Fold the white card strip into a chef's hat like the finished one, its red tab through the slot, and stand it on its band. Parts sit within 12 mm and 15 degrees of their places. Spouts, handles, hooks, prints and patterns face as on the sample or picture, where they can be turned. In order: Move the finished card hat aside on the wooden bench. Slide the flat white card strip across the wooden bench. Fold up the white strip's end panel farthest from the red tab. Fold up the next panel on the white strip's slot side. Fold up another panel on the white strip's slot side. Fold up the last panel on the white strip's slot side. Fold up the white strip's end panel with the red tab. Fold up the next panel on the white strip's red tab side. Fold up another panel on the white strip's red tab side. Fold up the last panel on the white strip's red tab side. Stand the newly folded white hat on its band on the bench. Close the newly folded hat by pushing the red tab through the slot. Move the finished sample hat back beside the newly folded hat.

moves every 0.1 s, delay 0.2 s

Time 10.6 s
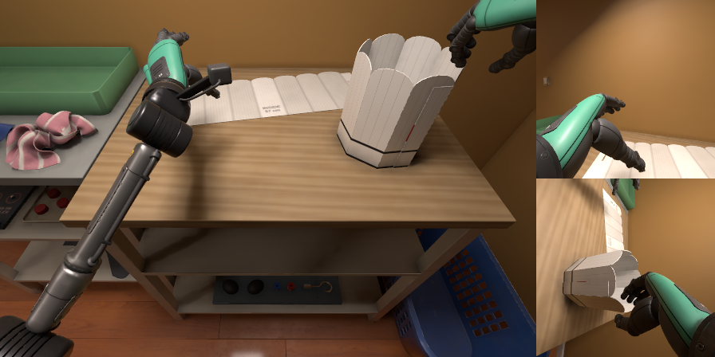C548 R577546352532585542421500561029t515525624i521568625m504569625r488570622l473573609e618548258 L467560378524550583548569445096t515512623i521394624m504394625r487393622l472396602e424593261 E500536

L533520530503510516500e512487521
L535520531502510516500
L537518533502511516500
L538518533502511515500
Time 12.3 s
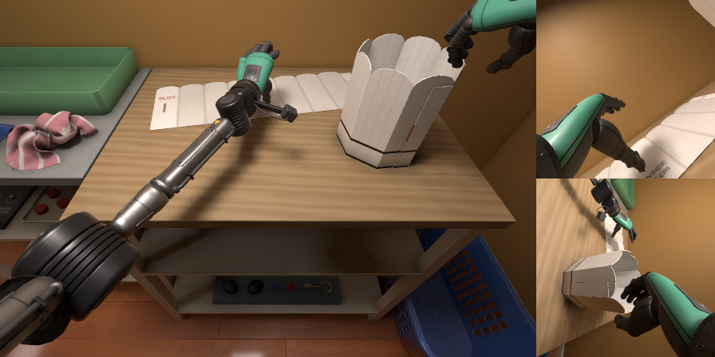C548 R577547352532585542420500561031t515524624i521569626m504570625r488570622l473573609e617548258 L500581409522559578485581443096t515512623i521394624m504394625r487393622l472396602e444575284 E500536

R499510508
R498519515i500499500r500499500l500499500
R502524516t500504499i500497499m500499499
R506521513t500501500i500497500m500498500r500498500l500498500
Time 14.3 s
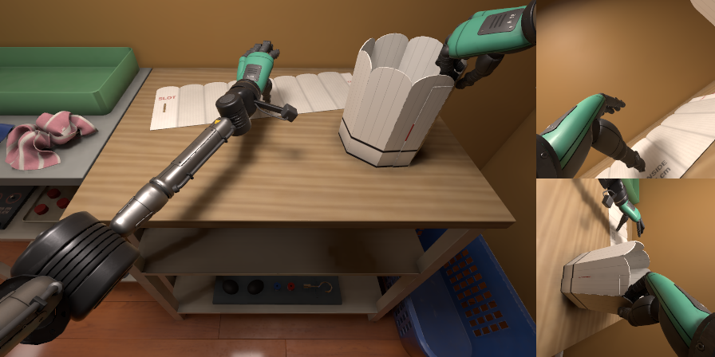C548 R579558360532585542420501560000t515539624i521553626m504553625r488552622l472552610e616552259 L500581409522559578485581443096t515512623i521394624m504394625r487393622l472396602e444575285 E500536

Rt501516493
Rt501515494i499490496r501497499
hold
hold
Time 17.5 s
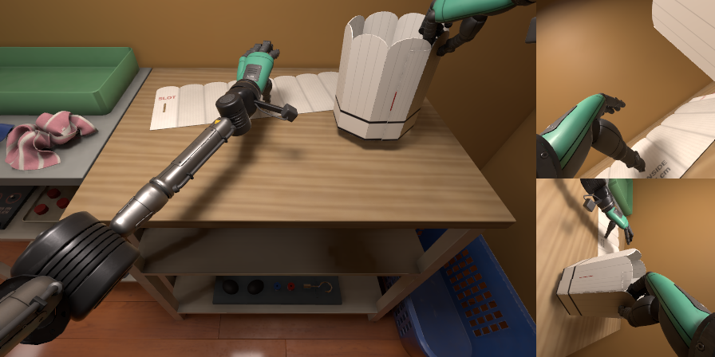C548 R572550375523585548413495550000t516541624i521554625m505552624r488550622l472550609e606551272 L500581409521559578485581443096t515512623i521394624m504394625r487393622l472396602e444575284 E500536

R489501528503493502500
R492500520502495502500
R496499510502497501500
hold
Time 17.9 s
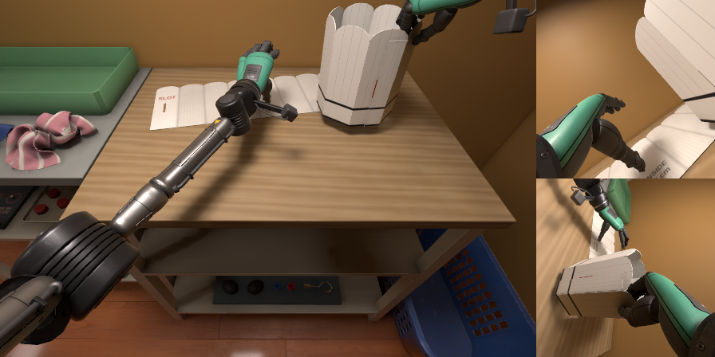C548 R567551389515584553409490540000t516541624i521554625m505552624r488550622l472550609e596549282 L500581409521559578485581443096t515512623i521394624m504394625r487393622l472396602e444575284 E500536

hold
hold
hold
hold
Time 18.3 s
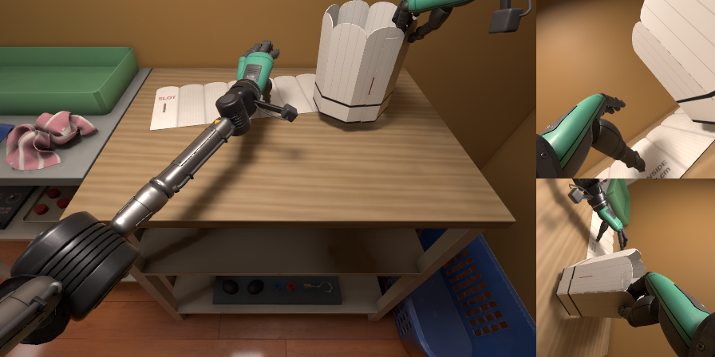C548 R566551391513583554408490538000t516541624i521554625m505552624r488550622l472550609e594548284 L500581409522559578485581443096t515512623i521394624m504394625r487393622l472396602e444575285 E500536

L499500500
hold
hold
hold
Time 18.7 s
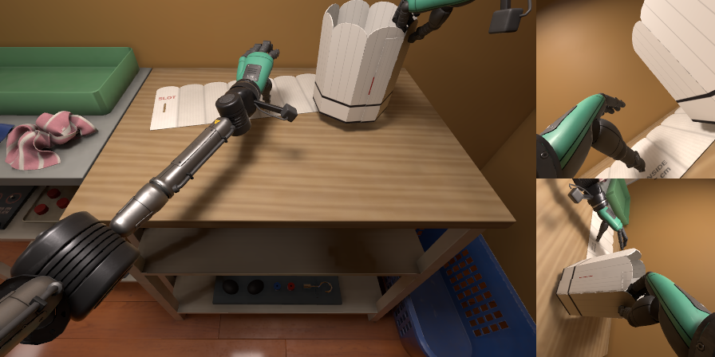C548 R566551390513583555408490538000t516541624i521554625m505552624r488550622l472550609e594548284 L500581409522559578485581443096t515512623i521394624m504394625r487393622l472396602e444575284 E500536

Rt500514495m500497499r500497498 L498502501
L497505503
L498512503
L499517501
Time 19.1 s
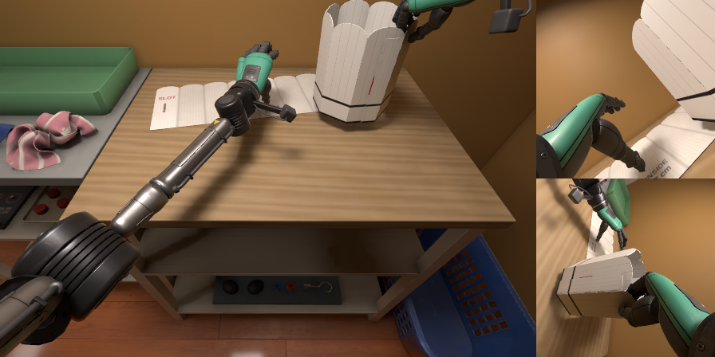C548 R566551390513583555408490538000t516541624i521553625m505552625r488550621l472550609e594548284 L500582410522559578485581443096t515512623i521394624m504394625r487393622l472396602e444575284 E500536

L500517500e510505496
L500515499e507503497
L500509499e504502499
L499508498e500503498
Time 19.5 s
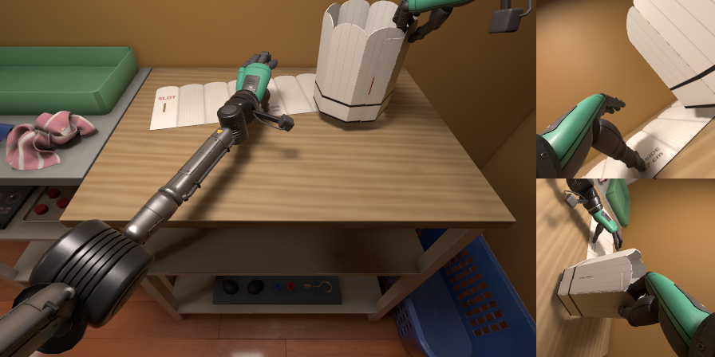C548 R566551390513583555408490538000t516541624i521553625m504552625r487550621l472550609e594548284 L499588410522559578485581443096t515511623i521394624m504394625r487393622l472396602e449577283 E500536

L499506491t501505499
L498505481t501507498
L499504466t501511497
L500503454t501514496
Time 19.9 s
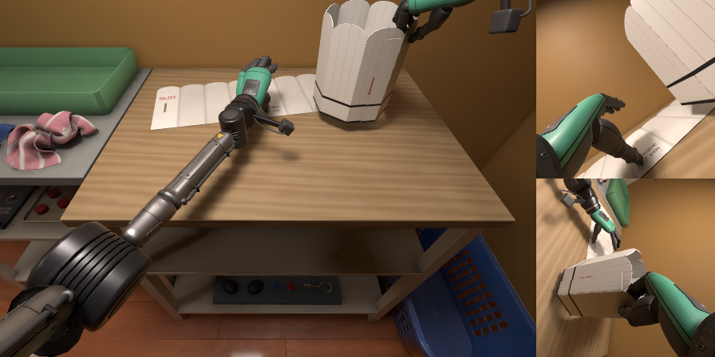C548 R566551390513583555408489538000t516541624i521553625m504552625r487550621l472550609e594548284 L499589408521559578485581443094t514504625i521394624m504394625r487393622l472396602e448578283 E500536

L501503449t502515495
R500499500 L501504449t502516495
L501505450t501516495
L501505450t501516494
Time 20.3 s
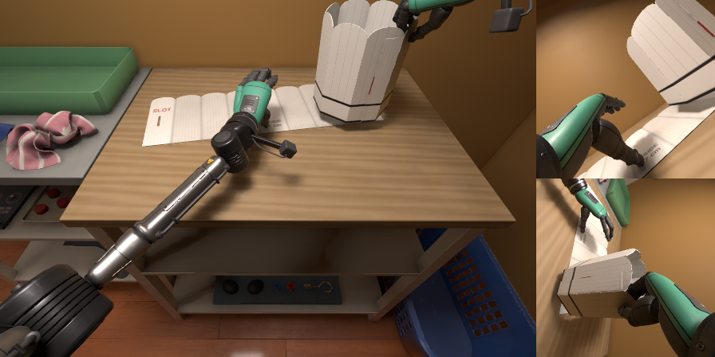C548 R566551390513583555408489538000t516541624i521553625m504552625r487550621l472550609e594548284 L499589390521558579486581444096t515506624i521394624m504394625r487393622l472396602e435587273 E500536

L500505450t501517494e479513471
L500505450
L501506450t501517493
L501506450t501517493
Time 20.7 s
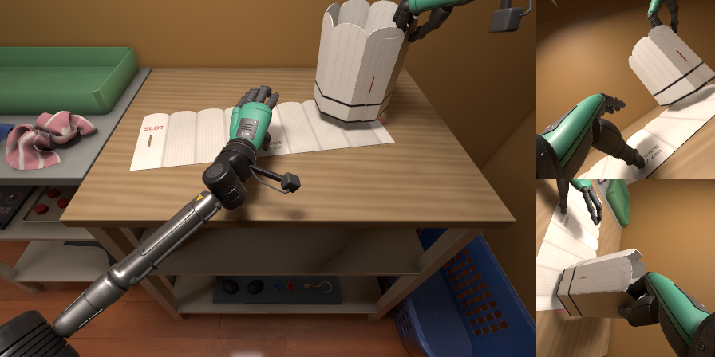C548 R566551391513583555408489538000t516541624i521553625m504552625r487550621l472550609e594548284 L499588370521558579486582444096t515509624i521394624m504394625r487393622l472396602e425594261 E500536

L501506450t502518493e485507469
L501506450e485505469
L501506450t502518492
L501506451
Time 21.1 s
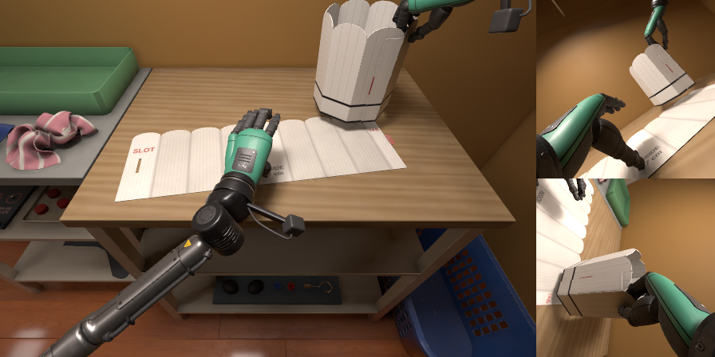C548 R566551391513583555408489538000t516541624i521553625m504552625r487550621l472550609e594548284 L499588350521558579486582444096t515510624i521394624m504394625r487393622l472396602e419598249 E500536

L501505460
L501506470t501518492
L501506483
hold
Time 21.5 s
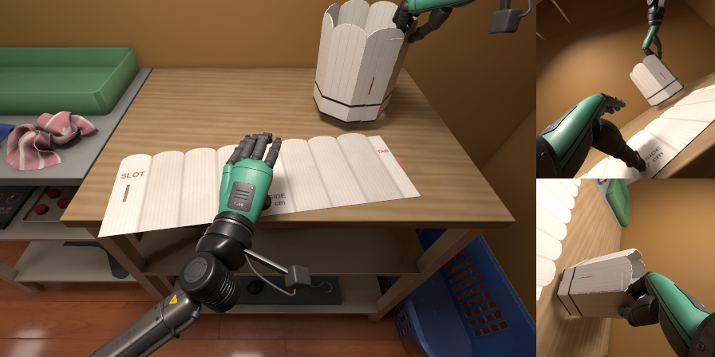C548 R566551391513583555408489538000t516541624i521553625m504552625r487550621l472550609e594548284 L499588332521558579486582444096t515512623i521394624m504394625r487393622l472396602e415600237 E500536

hold
hold
R500508501500501501500 L500491499499501501500
R500516502500502502500 L498477500t502516493e495496513
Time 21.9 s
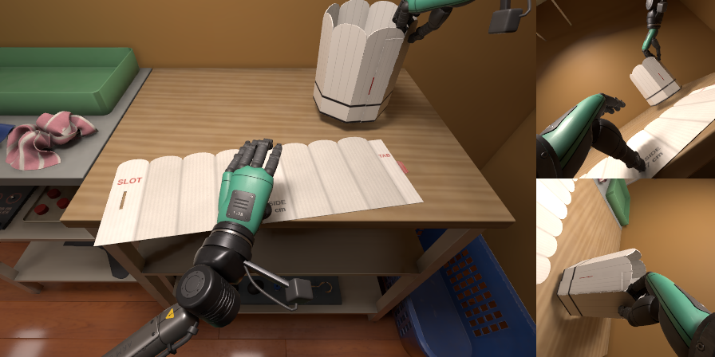C548 R566551391513583555408489538000t516541624i521553625m504552625r487550621l472550609e594548284 L499588329522558579486582444096t515512623i521394624m504394625r487393622l472396602e414600234 E500536

R501518501500502501500 L484474509501501499500t500505498e484491513
R501513500 L468481518502501497500t499489505e472484508
R499510499 L457487520502502497500t499486506
R499508500t499511496i499491496m500498499r500499499 L453491518502503498500
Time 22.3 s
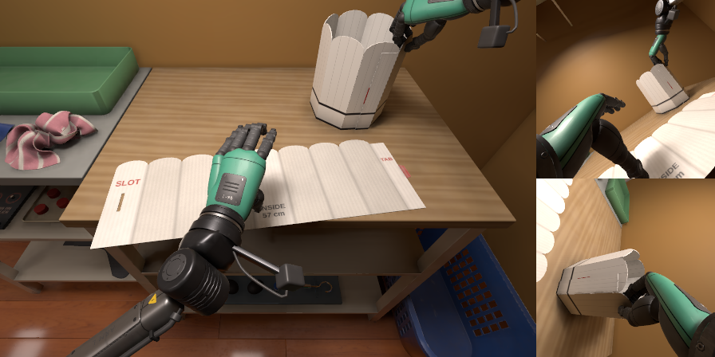C548 R566556391513583554409488541000t516541624i521553625m504552625r487550621l472550609e595551282 L495580331523558578485582444096t516525618i521394624m504394625r487393622l472396602e411598237 E500536

Rt500504499i500497499m500499500r500499500 L451496511501503499500
Rt501499500i500501500m500501500r500501500l500501500 L451501506501504500500
Rt501499500i500502500m500502500r500501500l500502500 L452506501500504501500
Rt501498500i500502500m500502500r500502500l500503500 L454511497498504502500e470467473
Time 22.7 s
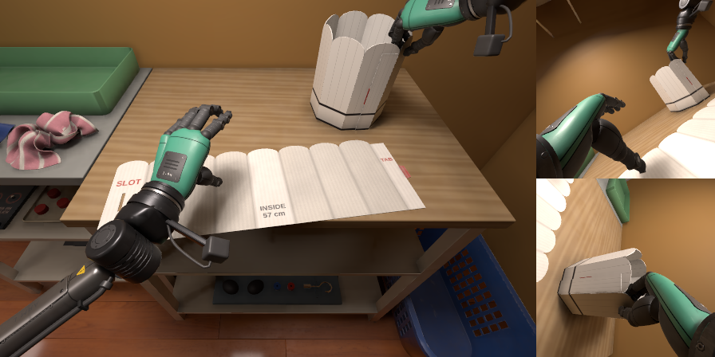C548 R566558391513582555409488541000t515540624i521554625m504552625r487550621l472550609e595552282 L475577338528555579485583447096t516513623i521394624m504394625r487393622l472396602e395587235 E500536

Rt500498500i500502500m500503500r500503500l500503500 L463511495498503503500e479473477
Rt500494500i500505500m500507500r500507500l500505500 L474510495498502502500e488483482
Rt500489500i500511500m500512500r500513500l499515500 L487506497499501501500
R500499499t500497500i500502500m500503500r500506500l500506500
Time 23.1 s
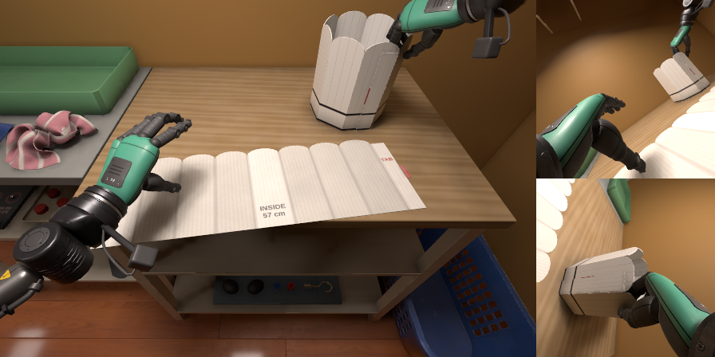C548 R566559391513583554409488541003t515538624i521557625m504555625r487553621l472554609e595552282 L458581336530558576479582446096t516513623i521394624m504394625r487393622l472396602e383574224 E500536

R499494496t500495500i500504500m500504500r500507500l500507500 L500500500
R498487492t500492500i500507500m500507500r500509500l501509500e506495497
R496476488t500486500i500514500m500514500r500515501l499515500e508491497
R496470486t500483500i500517500m500517500r501516501l499516500
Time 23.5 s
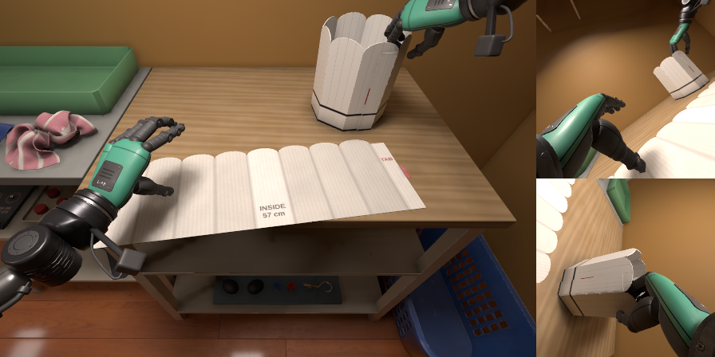C548 R566558390513583554409488541017t515531624i521563625m504563625r487563621l472564610e595552281 L456582336531559575478581446096t516513623i521394624m504394625r487393622l472396602e382573221 E500536

R498479490t500482500i500518500m500518500r500517500l500518499
R500492496t500482500i500518500m500518500r500516500l502514499
R500499500t500482500i500517500m500518500r500517499l501516495 L500500500
Rt500482499i499514500m500517500r500515500l500514494
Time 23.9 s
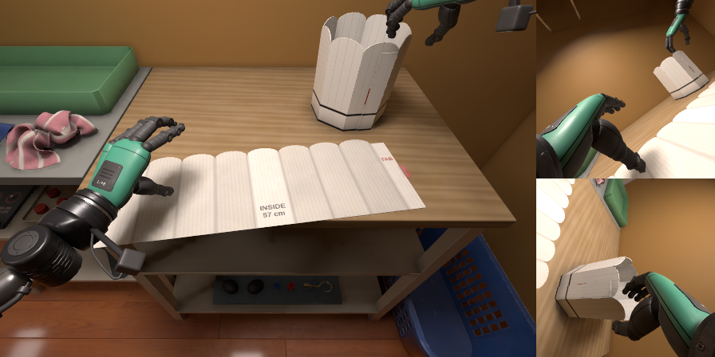C548 R565548385514583554409488540059t515510624i521584625m504584625r487584622l472586609e598549281 L456582336531559575478581446096t516513623i521394624m504394625r487393622l472396602e382573222 E500536

Rt500486498i499510499m500514500r500514500l499512494
Ri500507499r500510500
R500499500 L500499500
R500493499t500499500i500503499l500502499e497497500 L500494500e506504495
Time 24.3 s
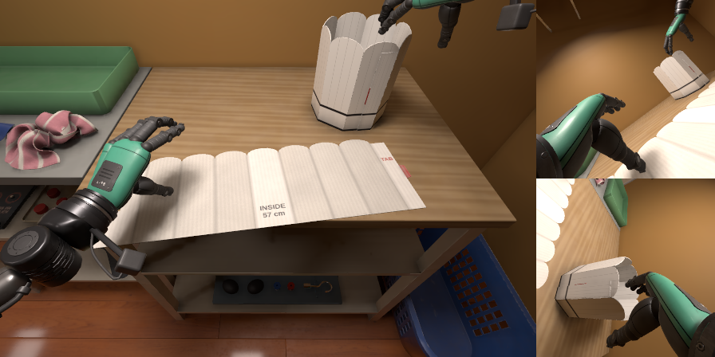C548 R565548385513583554409488540096t515490623i521602625m504605625r487604622l472602604e598549281 L456582336531559575478581446096t516513623i521394624m504394625r487393622l472396602e382572221 E500536

R500484498e493490499 L500486499e513504490
R500475498501500500500e490481499 L500477498501500500500e515498489
R500471498e489476499 L500472498e513491492
R500474499e490476499 L500473499e510488495
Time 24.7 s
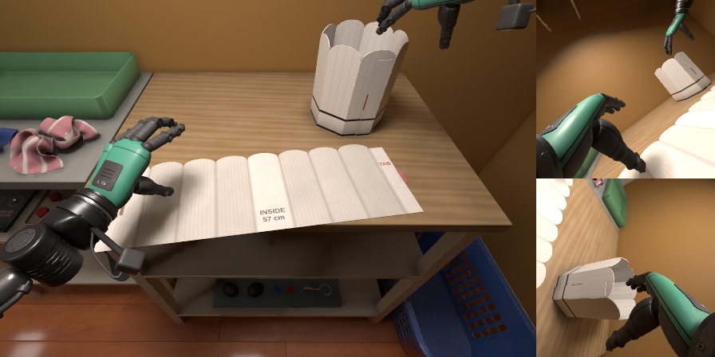C547 R565547387513583555409488540096t515487623i521606624m504606625r487607622l472605602e597551282 L456581337531558575478581446096t516513623i521394624m504394625r487393622l472396602e384577221 E500536

R500479500e491477498 L500478501e509487496
R499482501e492478498 L500481501e508486496
R500482501e492478498 L500481500e508486496
R500484500e491479498 L500483499e508487496
